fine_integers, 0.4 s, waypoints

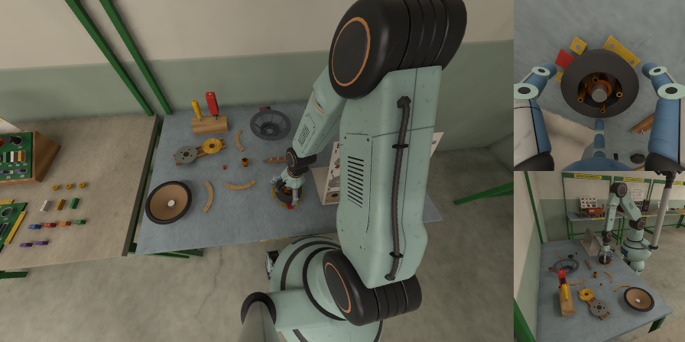R 322 31 47, -1 -1 -100, 100 8 -1, 134, tips 0 -75 146, 65 38 147, -65 37 147. Base. Camera 34 204 751, 48 -5 -88, -10 -99 0
32244,3087,4663,21252,23109,-184,13390,0,-7495,14642,6494,3780,14709,-6473,3739,14680,0,0,0

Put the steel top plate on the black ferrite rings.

32247,3057,8719,21247,23118,-188,12470,0,-7114,14751,6061,3535,14820,-5978,3480,14791,2,-2,0
